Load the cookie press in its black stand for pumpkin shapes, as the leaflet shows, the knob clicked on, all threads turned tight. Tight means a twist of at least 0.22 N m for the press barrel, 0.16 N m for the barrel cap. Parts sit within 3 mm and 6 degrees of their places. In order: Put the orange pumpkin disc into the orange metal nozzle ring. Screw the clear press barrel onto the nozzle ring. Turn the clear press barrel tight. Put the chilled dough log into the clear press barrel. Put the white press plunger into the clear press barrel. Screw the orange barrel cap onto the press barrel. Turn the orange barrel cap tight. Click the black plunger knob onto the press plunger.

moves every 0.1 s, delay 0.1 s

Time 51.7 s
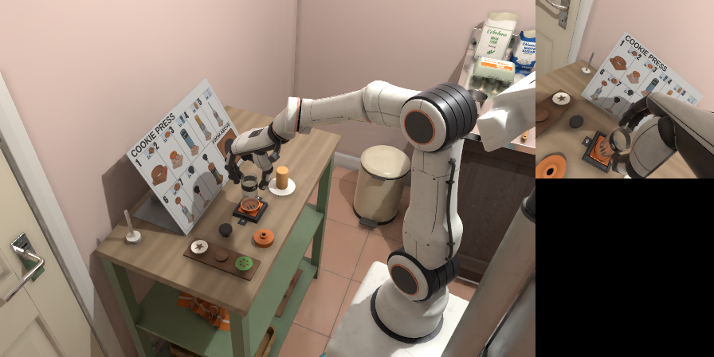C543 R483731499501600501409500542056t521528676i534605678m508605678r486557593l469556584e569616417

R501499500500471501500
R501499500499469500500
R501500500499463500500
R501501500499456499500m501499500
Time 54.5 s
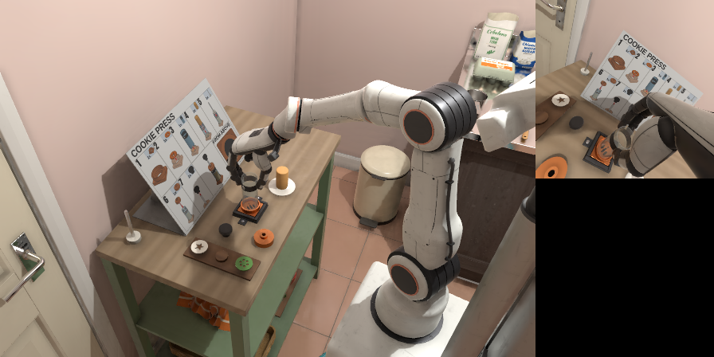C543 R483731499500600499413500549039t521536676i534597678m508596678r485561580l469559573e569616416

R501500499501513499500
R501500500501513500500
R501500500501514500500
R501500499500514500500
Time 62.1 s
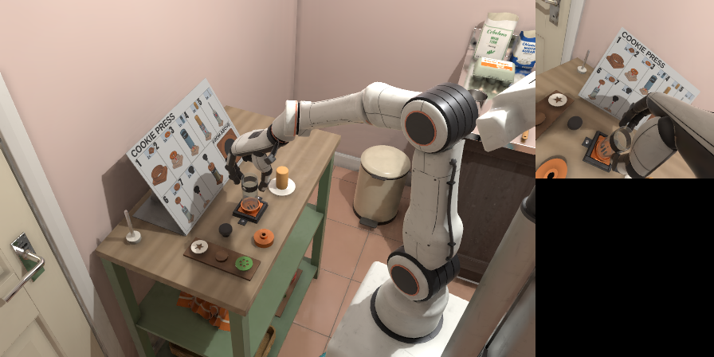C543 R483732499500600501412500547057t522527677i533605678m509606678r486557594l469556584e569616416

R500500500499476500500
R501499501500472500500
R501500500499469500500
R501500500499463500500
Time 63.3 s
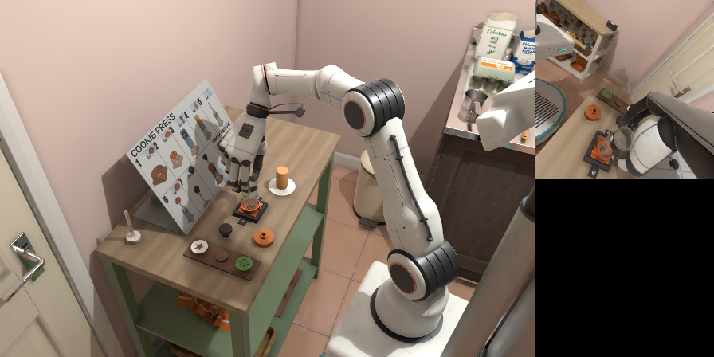C543 R483731499498600501455500411044t522535677i533599678m509599678r486557594l470556585e549634449

Rt501520496i499492498m499493498r500501496l501500497
Rt502534490i499487496m499488495r500500496l501501496
R501500499t503536488i498483495m499485494r500500496
R501500499500502499500t503535489i498481495m500483494r500500496l501501496
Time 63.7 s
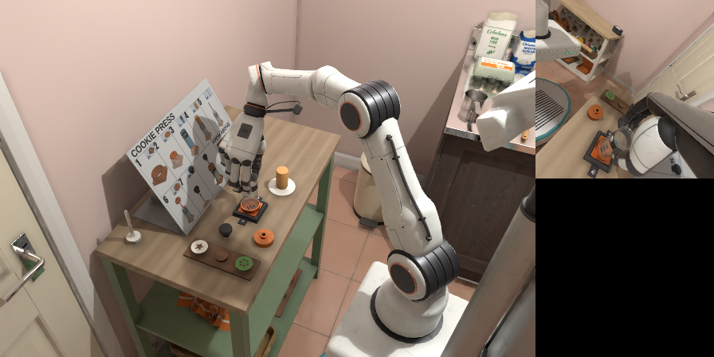C543 R483732499500600500457500410040t522537676i534598678m508597677r486557591l470556582e548635450

R501500499500514500500r500500496
R501500499500529500500r500501496l501501497
R502500499500541500500i497482495r500501496l500501497
R502500499501548501500t505533490i497483496m499484495r500501496l500501497
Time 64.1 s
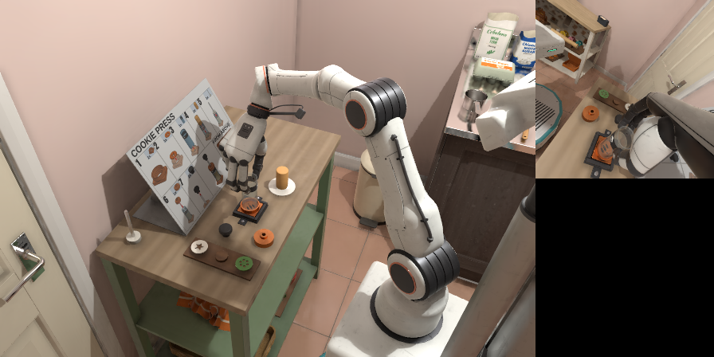C543 R483732499501600500438500421039t521537676i534597678m509597677r486557586l470557578e551631447

R502500499501550501500
R502500499502549501500t504532490i498484496m499485495r499501497l500501497
R502500499502545501500t504531491
R502500499502536501500t504530491r499502498
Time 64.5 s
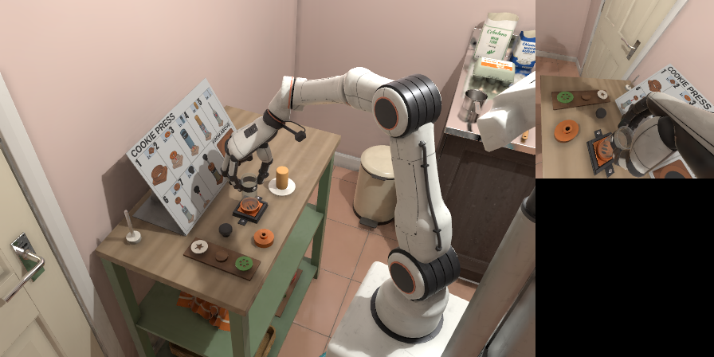C543 R483732499502600498403501474039t521537676i534597678m509597677r486558582l470558575e562621432

R501500499502529501500m500486495
R501500499502527501500r500502499
R501500499502525500500
R501500500502521500500
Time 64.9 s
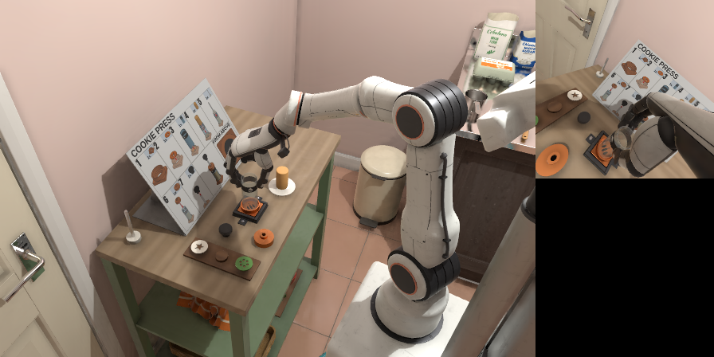C543 R483732499500600499403501526039t521537676i534597678m509597677r485560580l469559573e567617420

R501500499501516500500
R501500499501513500500
R501500500501513499500
R501500500501513499500
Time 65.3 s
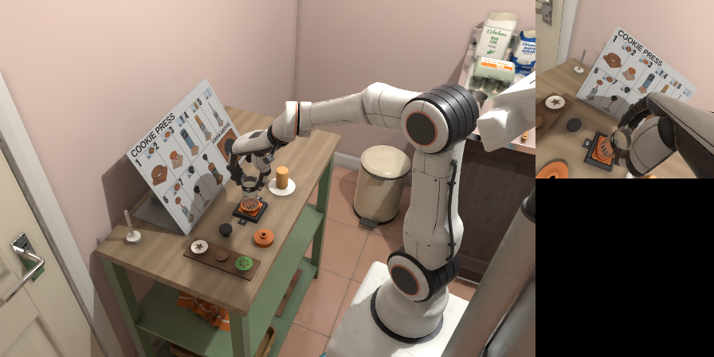C543 R483732499500600499417500555039t521537676i534597678m509597677r486561580l469559572e570616415

R501501500501513500500
R501500500501513500500t505529492
R501500499500513500500
R501501500500514500500
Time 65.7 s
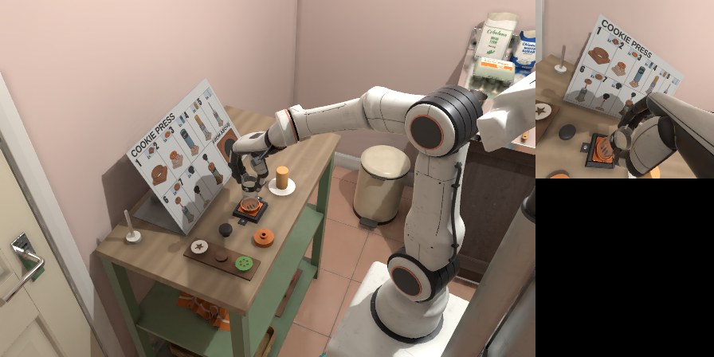C543 R483732499500600500430500571039t521537676i534597678m509597677r486561580l469559572e570615413

R501500500501515499500
R501500500501515499500
R501500500501514500500
R501500501500514500500
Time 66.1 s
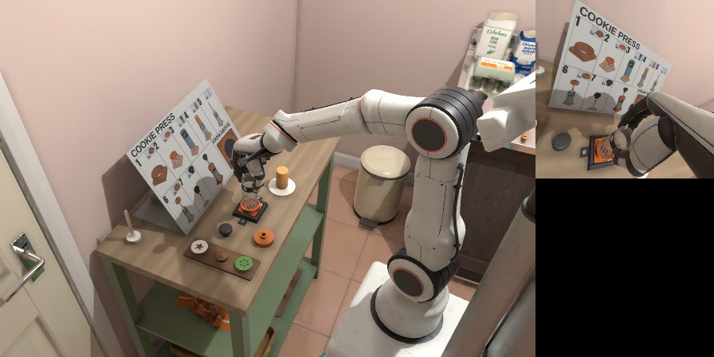C543 R483732499500600500446500584039t522537676i534597678m509597677r486561580l469559572e570615412

R501500501500515500500
R500500500500515499500
R500500500501517499500
R500500500501528500500
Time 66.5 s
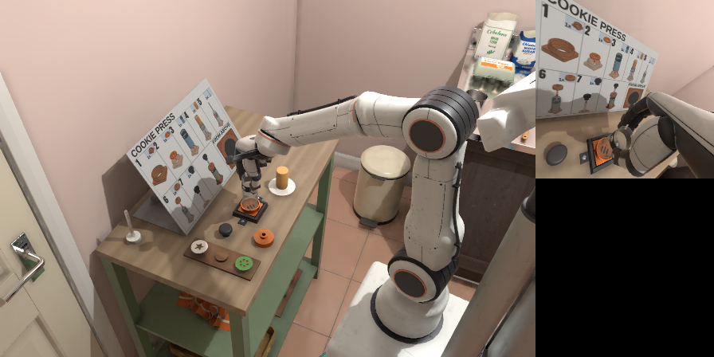C543 R483732499500600500466500594039t522537676i534597678m509597677r486561580l469559572e568615412

R501500500500538500500
R500500501500544500500
R500500500500546499500i497485496m500487496
R500501500500549499500
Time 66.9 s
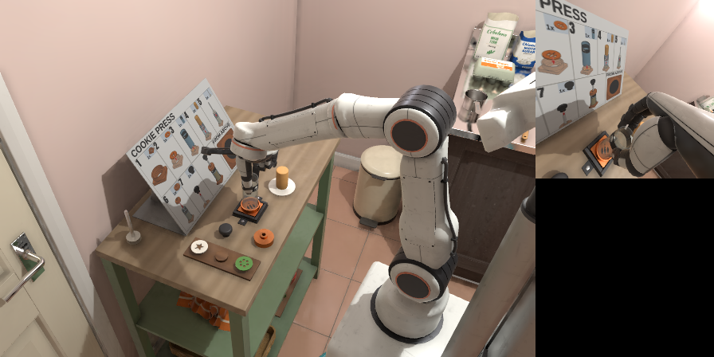C543 R483732499499600500509500600039t522537676i534597678m509597677r486561580l469559572e559617416

R500501500500551499500
R500501500499553499500
R500501500499555499500
R500501500498557499500t503528492
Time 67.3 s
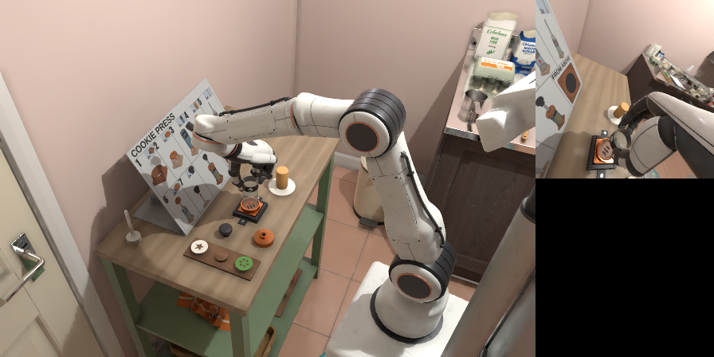C543 R483732499499600501581500559039t522537676i533597678m509597678r486561580l469559572e542626425

R500501499498556499500
R501501499498556500500
R501502500498556501500
R501501500499556501500
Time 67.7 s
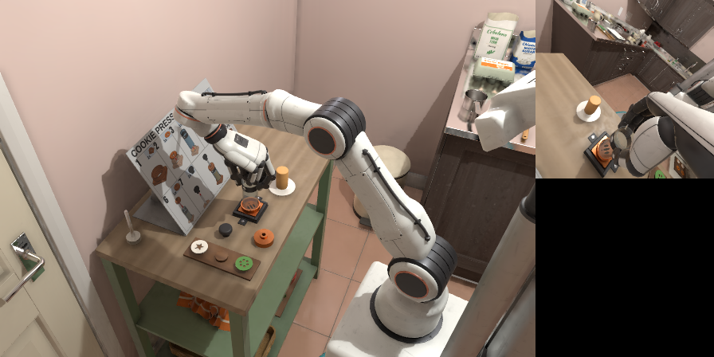C543 R483732499500600502598500478039t522537676i533597678m509597678r486561580l469559572e529640440

R501501500499552501500
R501501500498550502500
R501500500498543503500
R502500500499537502500t504524493i498487496m499489496
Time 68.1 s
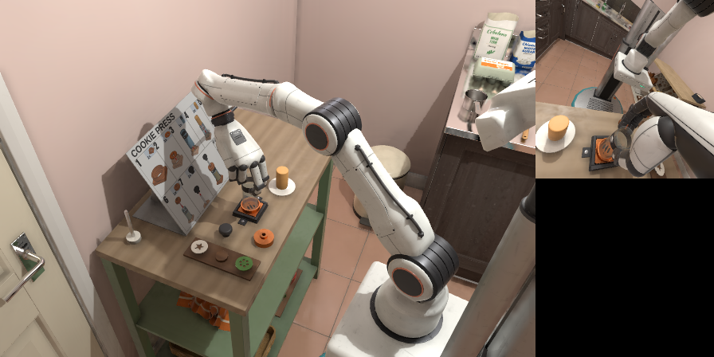C543 R483732499502600501552500415039t521537676i533597678m509597678r486561580l469559572e531647451

R501500499499523502500t502510498i499495499m500495499
R501500499499509503500t500499500i500501500m501500500
R501500499500502502500t500499500i500501500m501501500
Rt500499500i500502500m500502500
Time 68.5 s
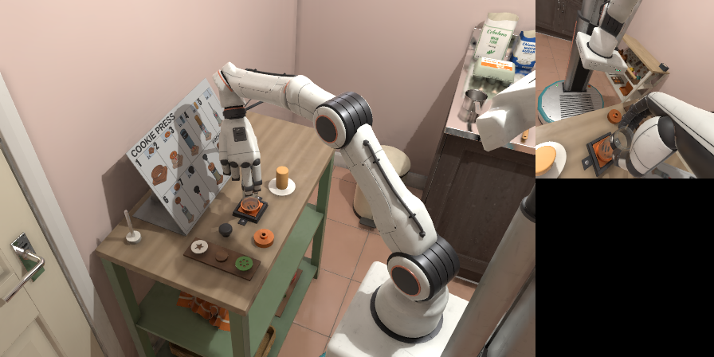C543 R483732499501600500518500402041t521535676i533598678m509598678r486561580l469559572e536644454

R500500500t500499500i500502500m500502500
Rt501496500i500504500m500505500r500500501l500500501
Rt501493500i500505500m500507500r500498506l500499502
Rt500495500r500498505l501497507
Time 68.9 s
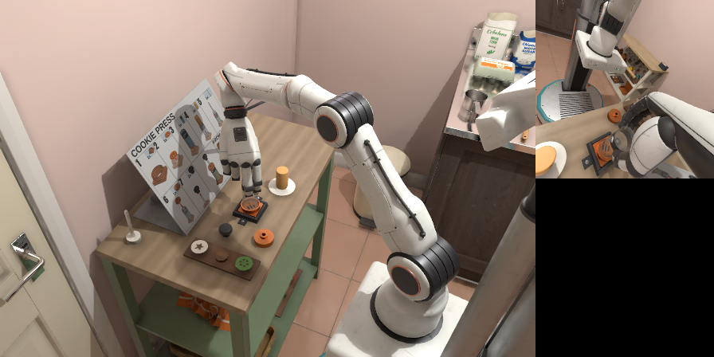C543 R483733499501600500517500402047t521533676i533601678m509601678r486561580l469559573e536644454

Rm500502500r500498509l501498504
R500499499500499501500m500499500l502497505
R500499499500497501500r500499506l501498504
R501499499500485500500
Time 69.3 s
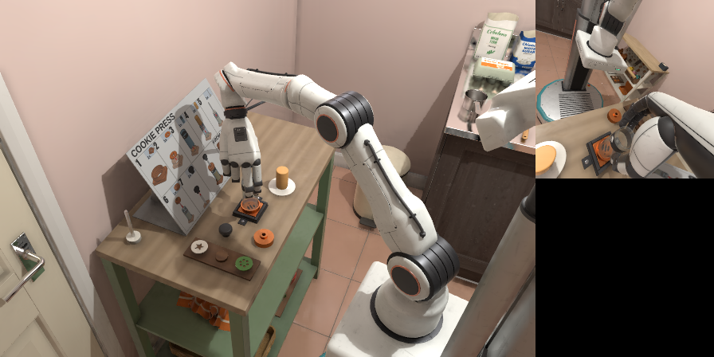C543 R483733499500600500518500402056t521528676i533604678m509606678r486558589l469556578e536644454

R501499499500471500500r500500502l500500502
R500500498500461500500l500501502
R500500498500454499500r500500501
R500499499501450498500l500501502
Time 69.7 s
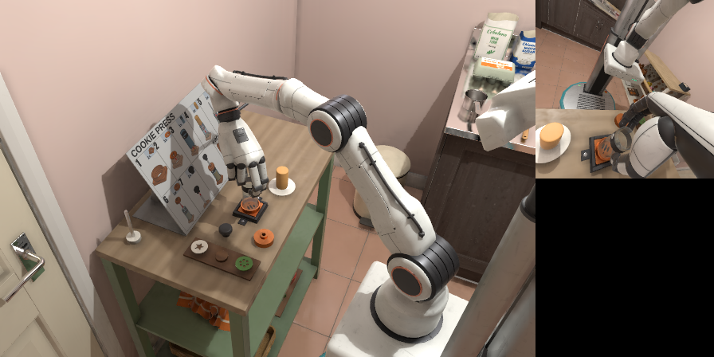C543 R483732499498600500554501416056t521528676i533605678m509605678r486557593l470555583e532646451

R500499499501446498500
R501499498501444498500
R501498499501445499500
R501498499501444499500
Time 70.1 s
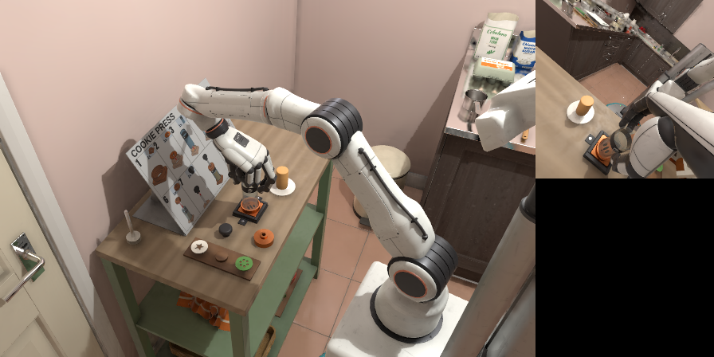C543 R483733499499600499598501479056t521528676i533605678m509605678r486557594l469556585e529640441

R501498499502444499500
R501498499502444499500
R501497499501447500500
R501498499501449500500
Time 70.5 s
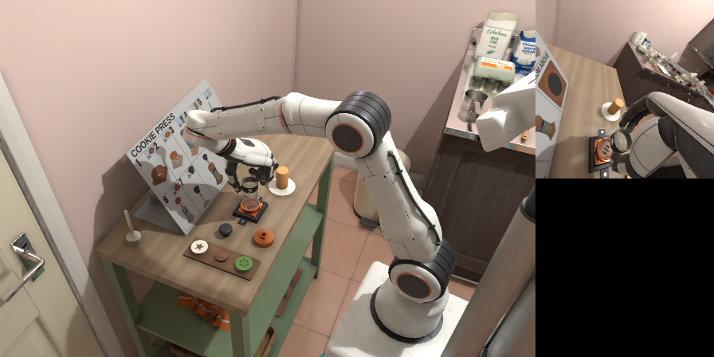C543 R483733499500600500580500559056t521528676i533605678m509605678r486557594l469556585e540627426

R501498499501450500500
R502498499501452501500
R502498499501456501500
R502498499501461501500
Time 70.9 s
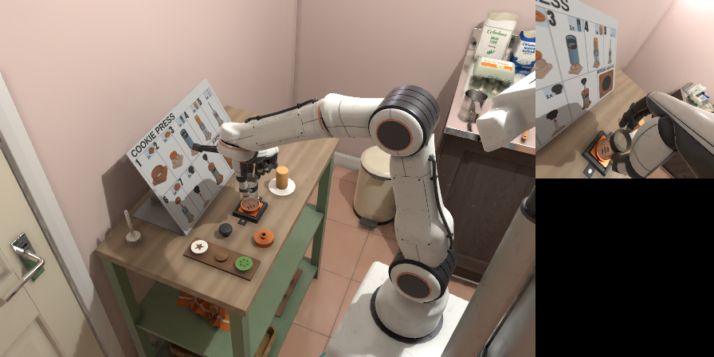C543 R483733499502600499526500597056t521528676i533605678m509605678r486557594l469556585e558618417

R501499499500465502500
R501499500500473502500
R502498501500481502500
R501498500500486501500
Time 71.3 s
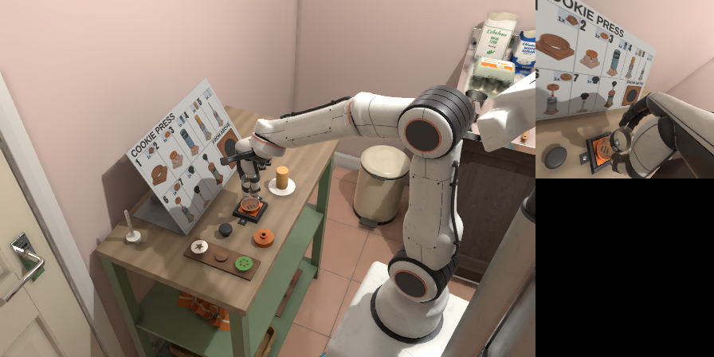C543 R483733499501600500465501594056t521528676i533605678m509605678r486557594l469556585e568616413

R501499499500487501500
R501499500500487501500
R501499500500487501500
R501499500500487501500
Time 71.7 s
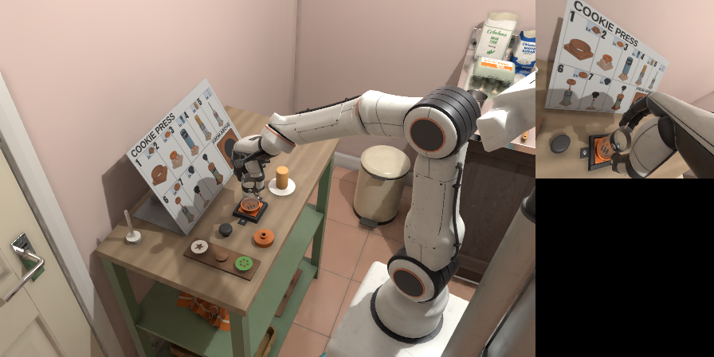C543 R483732499501600500446500584056t521528676i533605678m509605678r486557594l469556585e570615412

R501499500500487501500
R501499501500487500500
R501499500499487500500
R501500500499487501500
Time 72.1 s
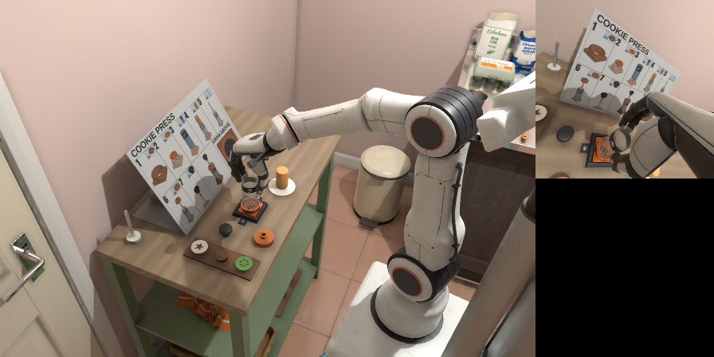C543 R483732499501600501430500572056t521528676i533605678m509605678r486557594l469556585e570615413

R500500500500487501500
R500499500500486500500
R500499499499486500500
R501499500499487501500
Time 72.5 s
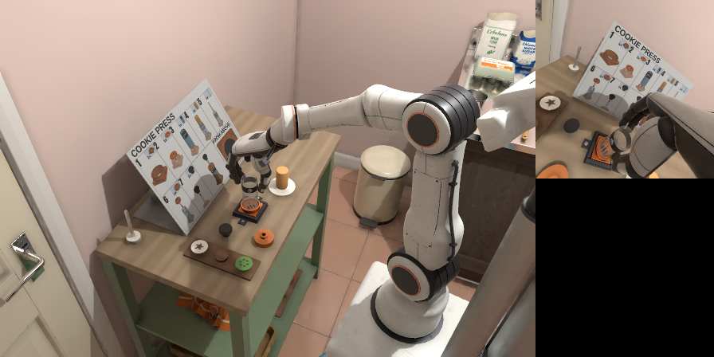C543 R483732499501600501417500556056t521528676i533605678m509605678r486557594l469556585e570616415

R501499500500487501500
R501500500500483500500
R500500499499476500500
R501500500499471500500
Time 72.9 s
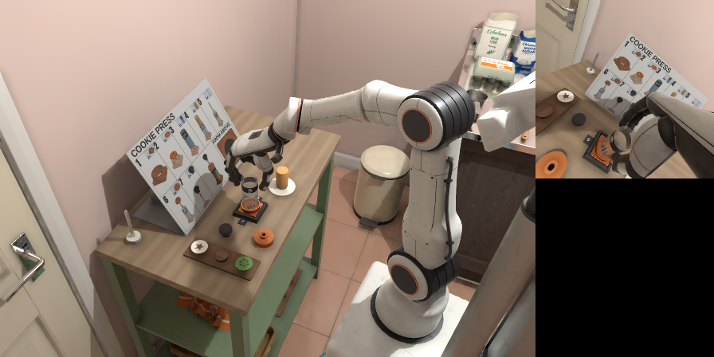C543 R483732499501600501407500536056t521528676i533605678m509605678r486557594l469556585e568616418

R501499501499469500500
R501500501499464500500
R501500500499457500500
R501501500499452499500t500501500m500499500
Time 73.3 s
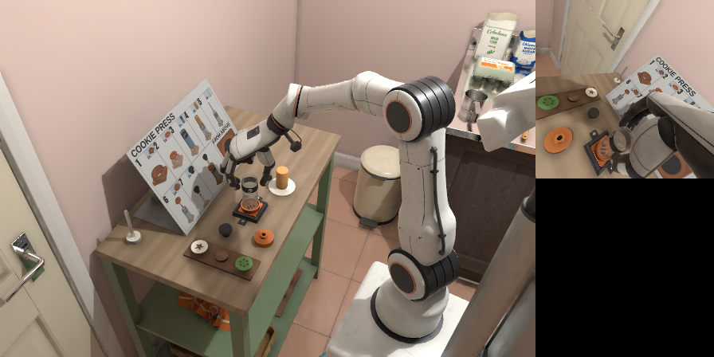C543 R483732499500600501400500496056t521528676i533605678m509605678r486557594l469556585e563620429

R501501500499449499500t501507499i500497499m500497499r500500498l501500498
R501501500498452498500t500504500i500495500m500495500r499500500l501500500
R501501500498459498500t500508500i500491500m500491500r500500501
R501500500498471498500t500501500i500501500m500499500r500500501
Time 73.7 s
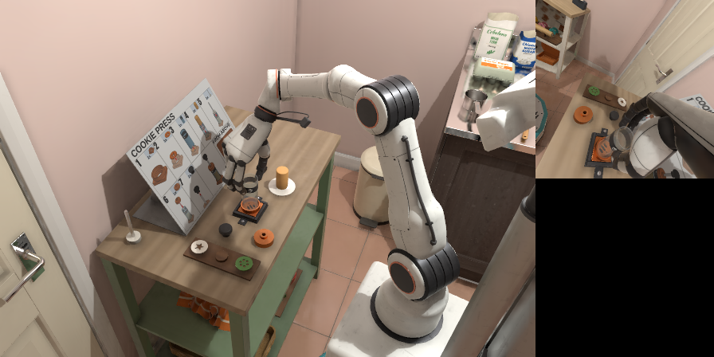C543 R483732499498600502435500424049t522532676i533602677m509602677r486557593l470556584e553629445

R502500500499487497500t501513498i500496499m499495498r500500497l500500498
Rt502526493i499489497m499490496r500500496l500500496
Rt502533490i498483496m499484495r500500496l501500496
R501500499r500500496l501501496
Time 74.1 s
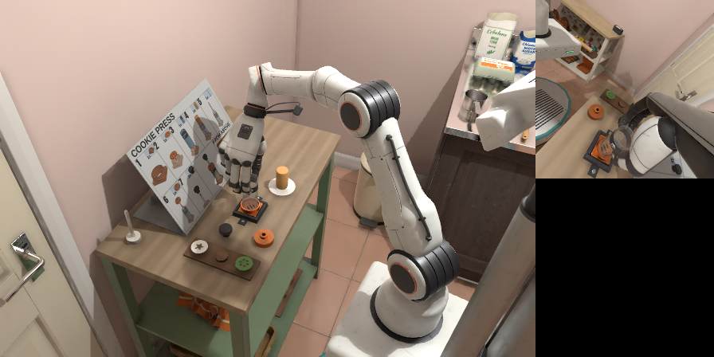C543 R483732499499600501457500410041t522537676i534600677m509598677r486557592l470556583e548634450

R501500499500507500500t503532490i498481496m500483495r500500496l501501496
R501500499500521500500r500501496
R502500499500535500500t503533490r500501496l500501497
R502500498500546500500i498483495r500501496l500501497
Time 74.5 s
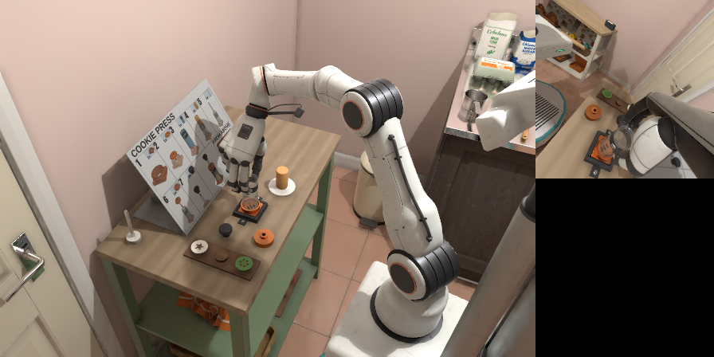C543 R483732499500600500445500417039t521537676i534598678m509597677r486557586l470557577e550633448

R502500498501550501500
R502500498502549501500t504533490i498484496m499485495r499501497l500501497
R502500498502548501500
R502500499502542502500t505533490i497485496r499502498l500501498
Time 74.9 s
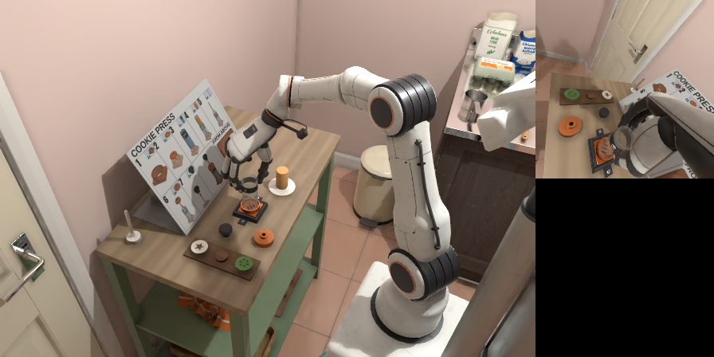C543 R483732499501600499407501464039t520537676i534597677m509597677r486558582l470558574e560622434

R501500499502532501500
R501500499502527501500
R501500499502525500500t504532490i498484496m500486495r500502499
R501500499501523500500
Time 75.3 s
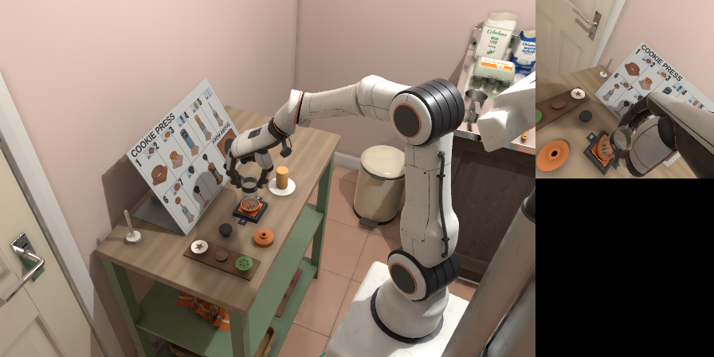C543 R483732499500600499403500526039t521537676i533598678m508596677r485560580l469559572e567617421

R501500499501519500500
R501500499501515500500
R501500499501513500500
R501500499501513500500
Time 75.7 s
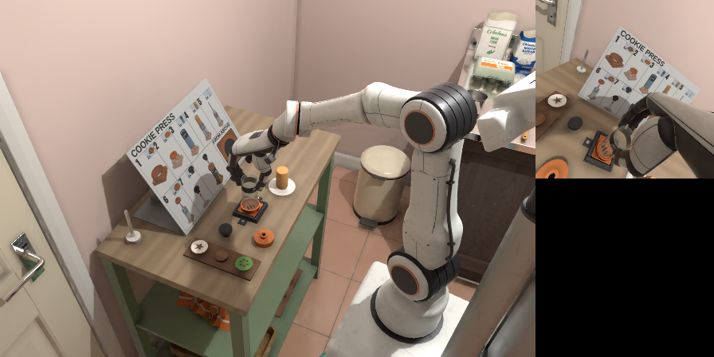C543 R483732499500600499415500553039t521537676i533598678m509597677r486561579l469559572e569616416

R501500500501513499500
R501500500501513499500
R500500499501513500500
R501500500501513500500
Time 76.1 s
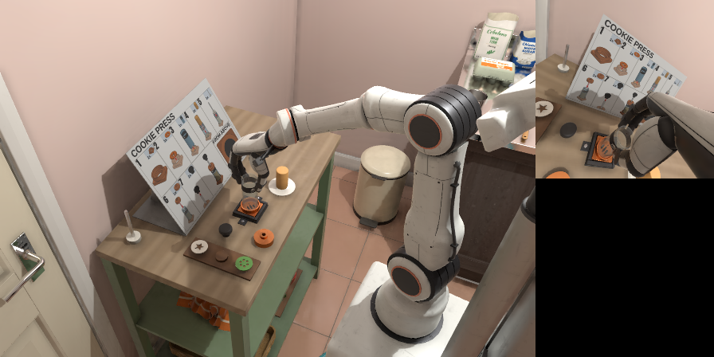C543 R483732499500600500427500569039t521537676i534598678m509597677r486561579l469559572e570615413

R501500500500514500500
R501500500500514500500
R500500500500515500500
R501500501501515500500
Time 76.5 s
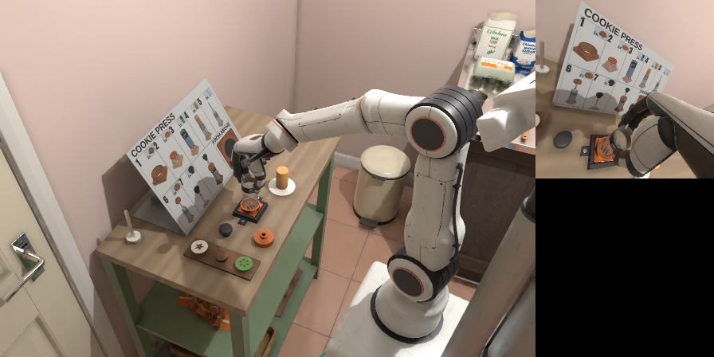C543 R483732499500600500441500581039t521537676i534598678m509597677r486561579l469559572e570615412

R501500501501515499500
R501500500500515499500
R500500500500516500500
R500500500501523500500
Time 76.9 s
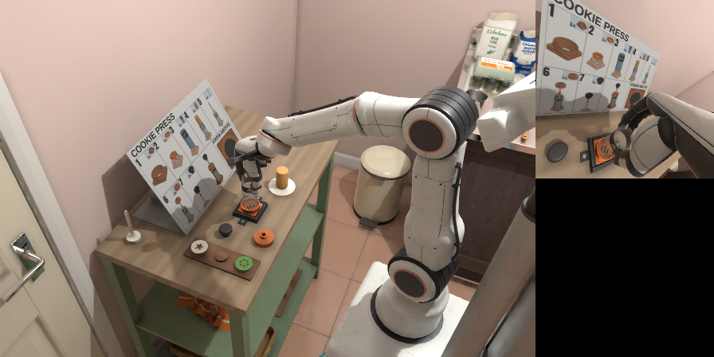C543 R483732499500600500463500593039t521537676i534598678m509597677r486561579l469559572e568615412

R501500501501528500500
R500500501501524500500
R500500500500518499500t507532490
R501500500500510499500
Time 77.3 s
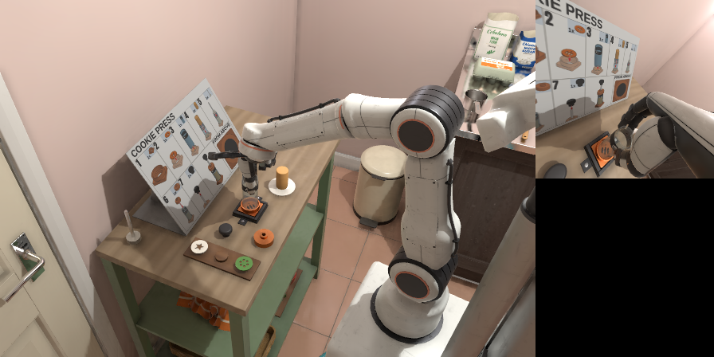C543 R483732499499600500497500600039t517538676i534597678m509598678r486561579l469559572e563616414

Rt511531491
hold
hold
R502500500500506500500t512530491i497486496
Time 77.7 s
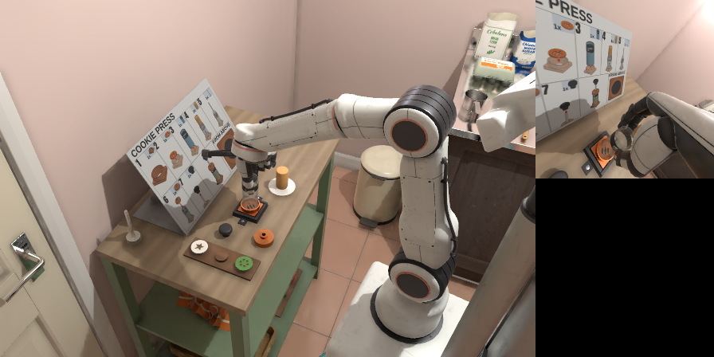C543 R483732499500600500505500600039t517538676i534597678m509598678r486561579l469559572e561617415

R502500500500510500500
R501501500500510500500t513530491
R501500500500509500500
hold
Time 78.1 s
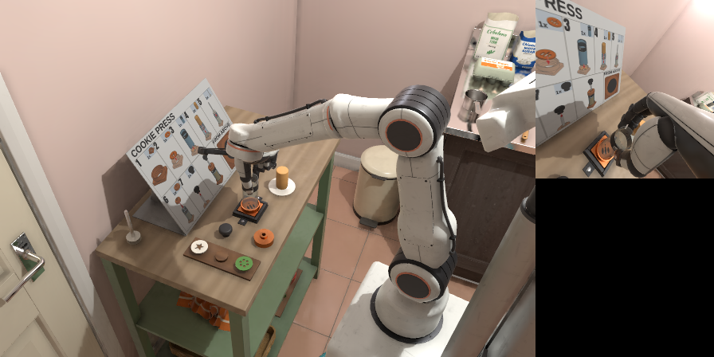C543 R483732499500600500515500599039t516538675i534597677m509598678r486561579l469559572e559617416

Rt515530491
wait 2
Rt508516497i498493499m499492498
Rt499500500i500499500m500499500
Rt500499500i500501500m500501500
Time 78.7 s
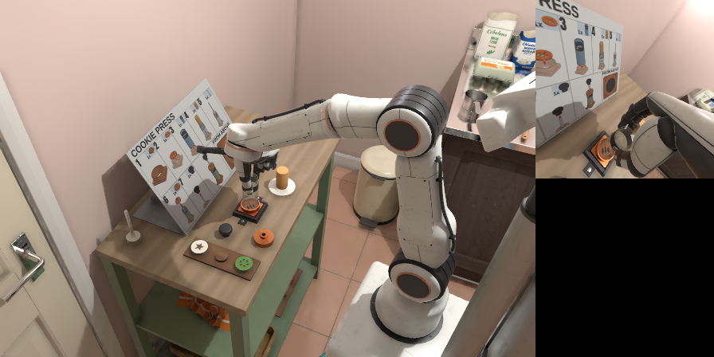C543 R483732499500600500518500598040t516537676i534597678m509598678r486561579l469559572e559618416

Rt501499500i500502500m500502500
Rt501499500i500502500m500502500
R501500500t501498500i500503500m500503500
Rt503492500i500507500m500506500r500498505l501498505
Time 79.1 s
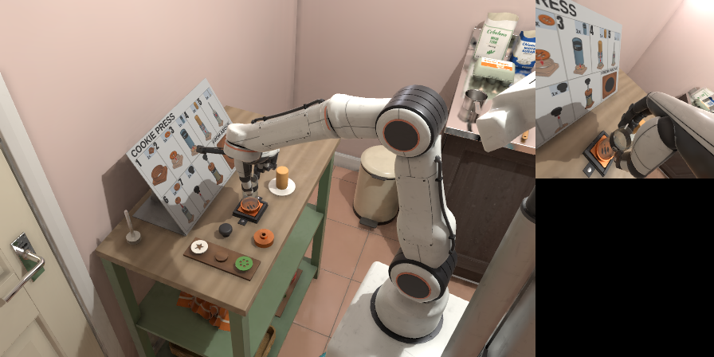C543 R483733499500600500519500598045t516534676i534599678m509601678r486561579l469559572e558618416

Rt505491501l500498504
Rt505494501i500503500r500497509l501498508
Rt502499500r500499506l500499505
R501495500r500500505l500500503
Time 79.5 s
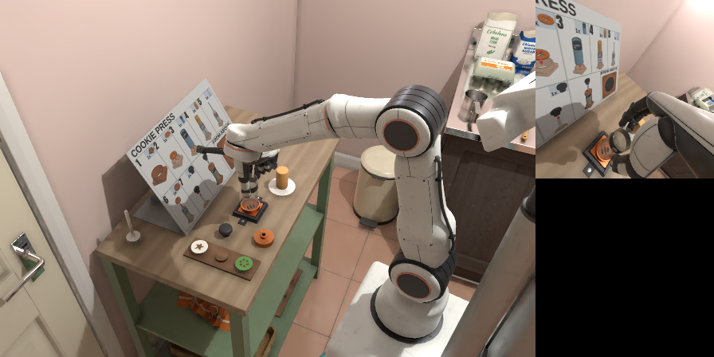C543 R483733499500600500519500598059t521526677i534606678m509606678r486558588l469556579e558618416

R501486499r500500503l500500502
R502480501500496498500t500501500r500500503l501500502
R503479503500488496500l501500502
R506483507500480494500r500499502l501500502
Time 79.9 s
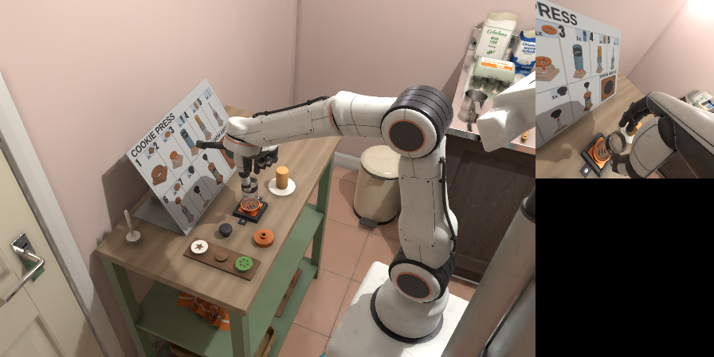C543 R483727499502600500515499599058t521527676i534606678m509606678r486558592l469556582e560617415

R509489510500475493500
R512494512500472492500t500504500i499496500m500496500l501499502
R514497513501472493500t501508500m500496499r500500499l500499500
R514498514503472493500t500501500i500499500m500498500r500500501l500500501
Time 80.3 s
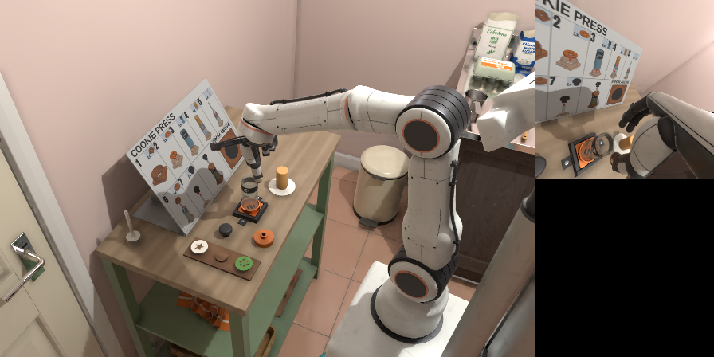C543 R488723504513599503476500597053t521530676i534603678m509604678r486557594l470556584e566616413

R515499513504472494500t500504500i500497500m500497500r500500499l501500500
R515500513504472494500t501514497i499491499m499491498r500501496l501501497
R514501511504475495500t500503500i500498500m500498500r500500499l501500500
R513502510504478496500t499494501i500503500m500503501r500500502l500500501
